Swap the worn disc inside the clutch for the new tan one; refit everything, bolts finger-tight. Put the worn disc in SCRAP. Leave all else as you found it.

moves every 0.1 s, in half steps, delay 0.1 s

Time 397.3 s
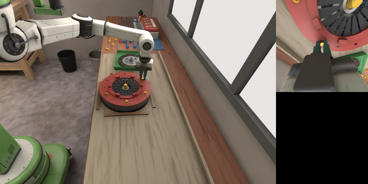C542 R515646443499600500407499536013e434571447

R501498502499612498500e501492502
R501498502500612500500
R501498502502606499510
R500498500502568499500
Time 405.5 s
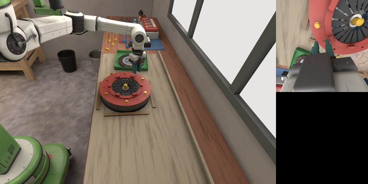C542 R501641456500600500448500414024e421569452

R446498545500390500500e449500511
R446500545500388500500e451502510
R448500547500388500500
R449500545500390500500
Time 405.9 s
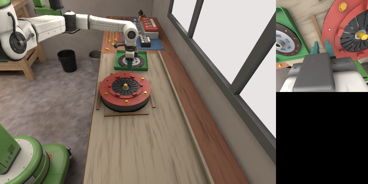C542 R491641464500600500516500401024e410570454

R456508537500390500500e466508503
R466518528500388500500
R476526521500388500500
R482530515500388500500e489524496
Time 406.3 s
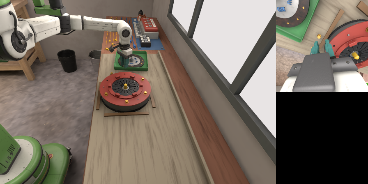C542 R484644471500600500582500443024e404573454

R488534510500390500500e496524495
R495538504500392500500e499530493
R500536500500406500500e502528493
R500530500500428500500e503520495
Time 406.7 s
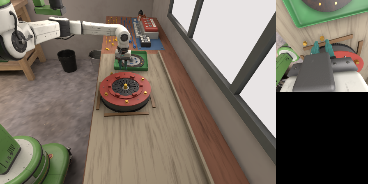C542 R482652472500600500598500521024e403579453

R500524500500460500500
R500518500500484500500
R500510500
hold
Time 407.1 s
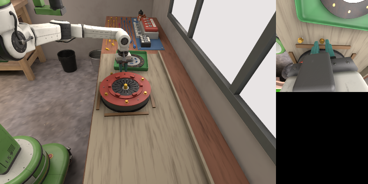C542 R482656472500600500594500533024e404581452

hold
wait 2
R500506500
R500514500
R499516498
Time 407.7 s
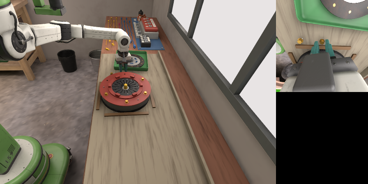C542 R482657472500600500595500532024e404582452

R499514498
hold
hold
hold
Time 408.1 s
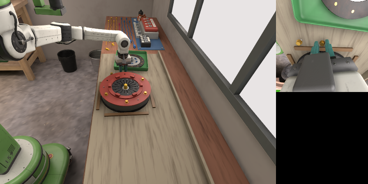C542 R482659472500600500595500532024e404583451

R500498500500500500484
hold
hold
R500500500
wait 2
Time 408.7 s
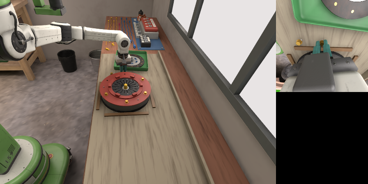C542 R482659472500600500595500532013e404583451

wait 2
R500488500
R500472500
R500452500
R500440500500496500500
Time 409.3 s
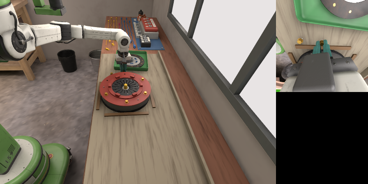C542 R482654472500600500595500532013e403581452

R500432500500480500500e492464509
R500430497500460500500e492462509
R503438485500436500500e495472507
R509450467500416500500e497486503
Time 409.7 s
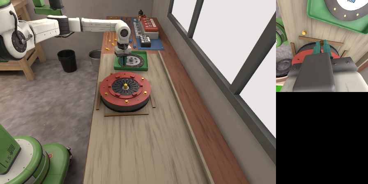C542 R482640471500600500582500557013e402574454

R514470442500406500500e503498500
R516490426500406500500e506510498
R514506436500424500500e507516496
R509514458500444500500
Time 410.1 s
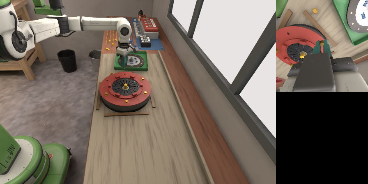C542 R486637458500600501529499596013e403575454

R505520481499468498500
R502520493
R500514500
hold
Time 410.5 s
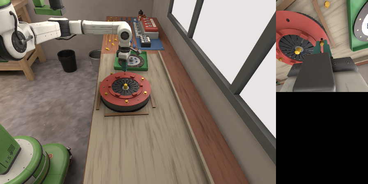C542 R486641456500600500520500598013e403578453

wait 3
R500500500
R500504500
R500508500
R499510498
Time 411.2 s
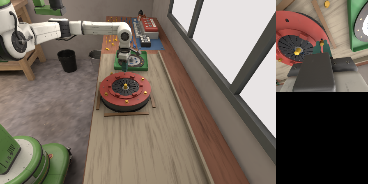C542 R486641456500600500520500598013e403579453

R499510498
R500510500
R500508500
R500508500
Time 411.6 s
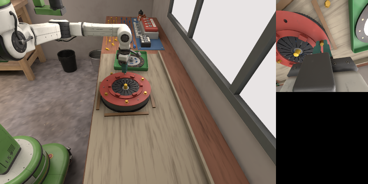C542 R486644456500600500520500598013e403580452

R500510500
R500510500
R500508500
hold
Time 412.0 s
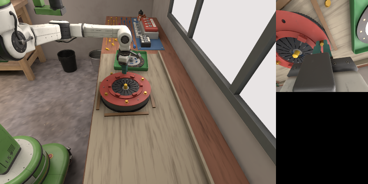C542 R486646456500600500520500598013e404581452

hold
R498502501500544500500e503488503
R498502501500590500500
R498502501501612502500
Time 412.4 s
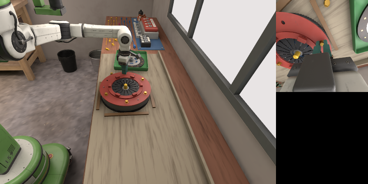C542 R486646456500600500539500592013e404580452

R498502501501614502500e504482505
R498502501500614500500
R498502501500614500500e501482504
R498502501500614500500
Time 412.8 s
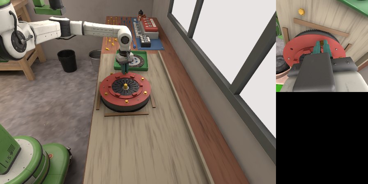C542 R486646456500600500594500535013e404576453

R498502501501614502500
R498502501501614502500e503484503
R498502501500614500500
R498500501500614500500e503484503
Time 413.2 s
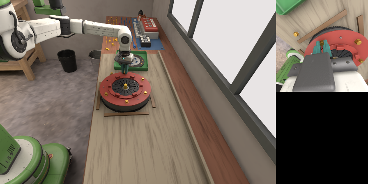C542 R486646456500600500590500455013e404574454

R498500501500614500500
R498500501500614500500
R498500501502614499500e503486503
R498500501502614499500
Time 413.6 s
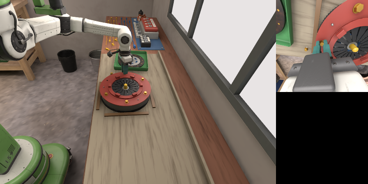C542 R486646456500600500529500404013e405571454

R498500501500612500500
R498500501501612502500e506492500
R498500501501614502500
R498500501500614500500e504488502
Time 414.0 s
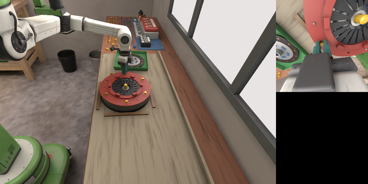C542 R486646456500600500450500413013e405570455

R498500501500612500500
R498500501502612499500
R498500501502614499500e501490502
R498500501501614502500
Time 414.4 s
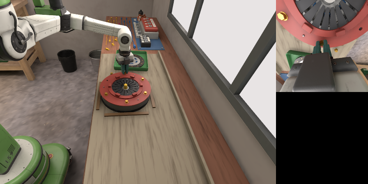C542 R486646456501600500401500487013e405568455

R498500501501614502500
R498500501500612500500e503496500
R498500501500612500500
R498500501500614500500e501488502
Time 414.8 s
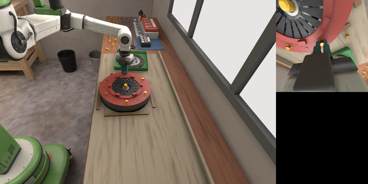C542 R486646456500600500422500563013e406567455

R498500501500606500510
R498500501500568500500
hold
R498500501502504499500
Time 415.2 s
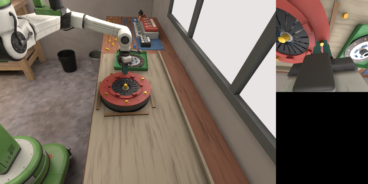C542 R486646456500600500463500593013e406566455

hold
R500498500500500500500
R502498499498492501500
R502500499500454500500
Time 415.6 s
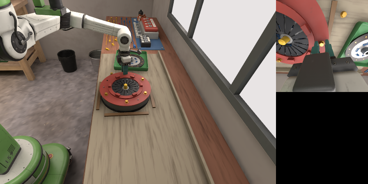C542 R486646456500600500462500592023e406566455

R500500500500414500500e497502500
R499500498500394500500
R500498500500390500500
R502500499500388500500e502506499
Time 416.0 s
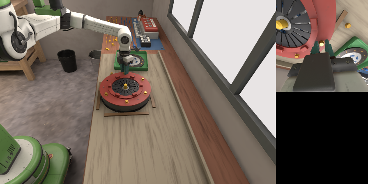C542 R486646456500600500417500556023e406567455

R500498500500388500500
R500498500500388500500e500500500
R499500498500388500500
R500500500500388500500
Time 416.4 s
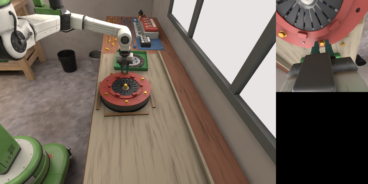C542 R486646456500600500405500469023e406568455

R500500500500388500500e497504500
R500500500500388500500
R499498498500388500500
R499500498500388500500e499508498
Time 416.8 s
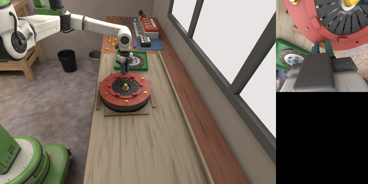C542 R486646456500600500457500410023e405570455

R500498500500388500500
R500498500500388500500e502506499
R500500500500388500500
R500500500500388500500e499508498
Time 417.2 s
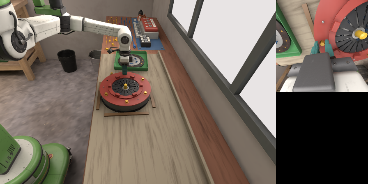C542 R486646456500600500526500403023e405572454

R500500500500388500500
R500498500500388500500e499508498
R500500500500388500500
R500500500500388500500
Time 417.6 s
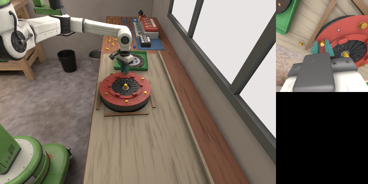C542 R486646456500600500592500461023e405574454

R499500498500388500500e496510498
R499498498500388500500
R500498500500390500500
R500500500500390500500e497514497
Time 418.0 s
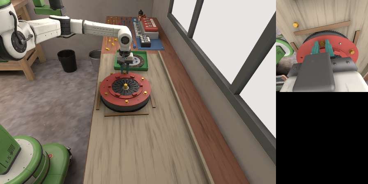C542 R486646456500600500596500530023e404577453

R498500501502396499500
R500498500502432499500
hold
R500500500500496500500
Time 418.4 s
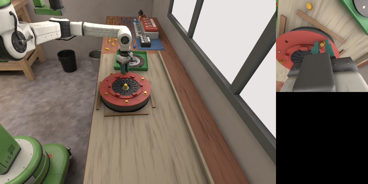C542 R486646456500600500562500578023e404579453

hold
hold
R499500498500500500485
hold
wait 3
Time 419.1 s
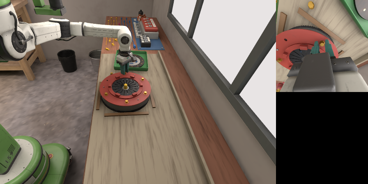C542 R486646456500600500562500578020e404579453

hold
hold
hold
R500498500500524500500
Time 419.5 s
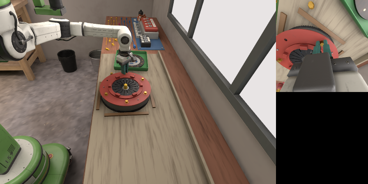C542 R486646456500600500563500577013e404579453

R500498500500566500500e503486503
R500500500500598500500
R500500500500610500500e504480505
R500500500500612500500
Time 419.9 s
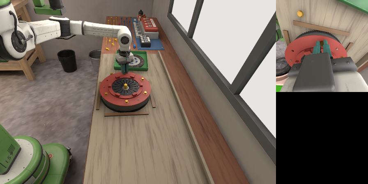C542 R486646456500600500598500519013e404576453

R500500500500612500500
R500500500500612500500e503486503
R499500498500612500500
R497500500501612502500
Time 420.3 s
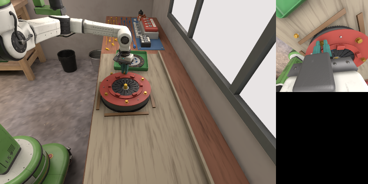C542 R486646456501600500582499443013e404573454

R497498500501612502500e504488502
R497498500501612502500
R497498500501612502500e504488502
R497498500501612502500
